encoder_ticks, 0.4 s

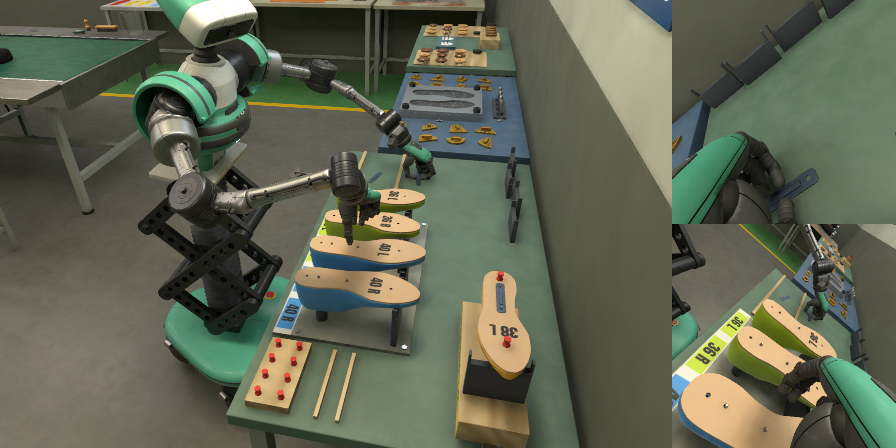R joints 64 53 -31 71 98 -103 -74, 525 -353 176, 2 1 -100, 4 100 1, 58, tips 15 10 124, 24 83 125, 6 83 125, -10 40 66, -21 39 60. L joints 72 46 -81 86 41 -56 58, 621 215 -4, 0 0 -100, -100 -8 0, 4, tips 17 -33 106, 18 -60 107, 6 -43 74, -10 -40 66, -21 -39 59. Torso joints 233. Base. Camera 712 -1235 802, -21 80 -56, 97 23 -3
2781,2653,1692,2858,3168,878,1201,58,15,10,124,24,83,125,6,83,125,-10,40,66,-21,39,60,2871,2567,1127,3031,2519,1409,2708,4,17,-33,106,18,-60,107,6,-43,74,-10,-40,66,-21,-39,59,233,0,0,2048

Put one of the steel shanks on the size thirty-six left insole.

2782,2652,1692,2856,3167,878,1201,58,15,9,124,24,83,125,6,83,125,-10,40,66,-21,39,59,2870,2567,1126,3029,2521,1409,2706,0,18,-38,104,19,-54,105,6,-43,71,-10,-40,63,-21,-39,57,233,0,0,2048
